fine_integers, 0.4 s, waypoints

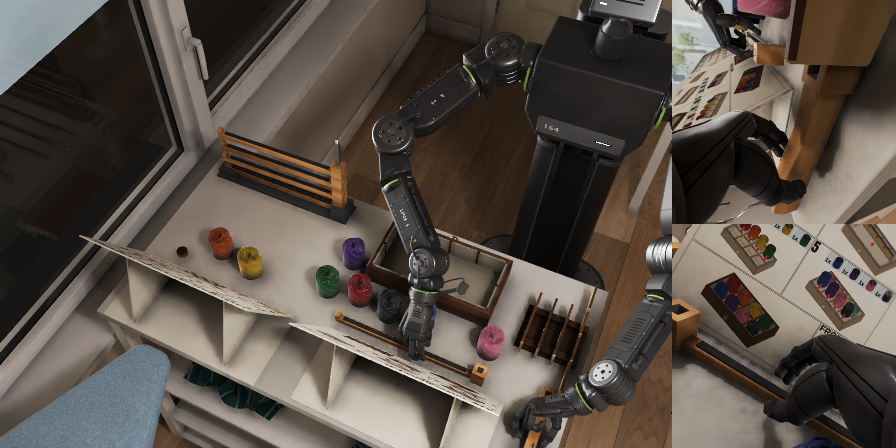R 638 -146 26, 12 21 -97, 99 -2 12, 27, tips 13 20 105, 20 60 105, 5 59 105, -8 34 56, -18 33 50. L 727 131 29, 67 0 -74, -1 100 0, 36, tips 13 -15 104, 20 -64 105, 5 -64 105, -8 -34 56, -18 -33 50. Base. Camera 1373 66 1463, -53 -30 -79, -45 89 -4
63848,-14583,2631,-21740,-21508,-3646,2708,1275,1956,10485,1975,5954,10539,526,5894,10527,-822,3395,5592,-1834,3286,5025,72737,13063,2933,-94,24084,-26,3643,1285,-1511,10426,1985,-6416,10535,544,-6411,10531,-813,-3383,5601,-1827,-3269,5032,0,0,0

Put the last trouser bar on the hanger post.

63844,-14658,1190,-21763,-21494,-3648,2753,1288,1941,10487,1973,5959,10537,529,5889,10530,-823,3398,5605,-1821,3286,5029,72656,13096,2339,-102,24090,16,3714,1298,-1482,10427,1983,-6404,10534,542,-6452,10557,-795,-3391,5571,-1790,-3271,4973,-2,-8,0
